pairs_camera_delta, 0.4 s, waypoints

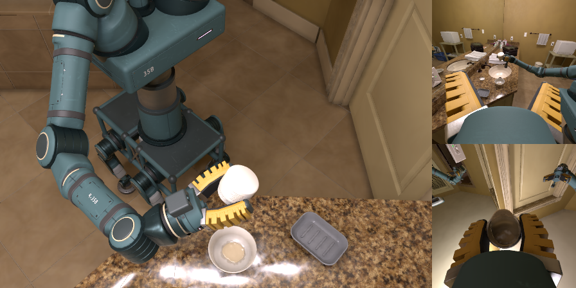R 34 75 648, 89 -44 -13, -31 -78 54, 49. L 301 -367 770, -55 72 -42, -83 -40 39, 87. Camera 890, 2 -57 -82

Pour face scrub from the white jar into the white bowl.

R: position x=+1 y=+5 z=+2 rotation rx=+0.4 ry=-0.1 rz=+0.1 grip=-9 | L: position x=+0 y=+1 z=+0 grip=+1
